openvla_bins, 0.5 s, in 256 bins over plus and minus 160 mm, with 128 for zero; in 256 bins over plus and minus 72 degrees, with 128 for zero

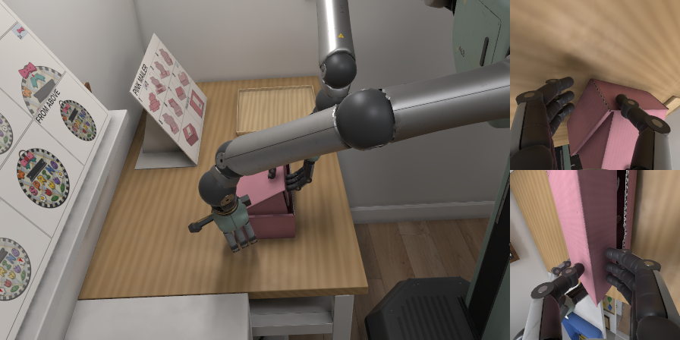R 67 18 1227, -45 73 51, 89 38 25, 31, tips 0 -25 145, 23 24 147, 0 24 147, -23 23 146. L -45 140 1212, 13 45 88, -40 -79 46, 63, tips 0 41 145, 23 -40 147, 0 -40 147, -23 -40 147. Base. Camera 890, -6 -80 -60

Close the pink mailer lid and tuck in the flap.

137 136 133 128 121 137 35 128 129 128 128 128 128 128 128 128 128 128 129 128 128 128 128 128 128 130 128 129 129 128 128 128 128 128 128 128 128 128 128 128 128
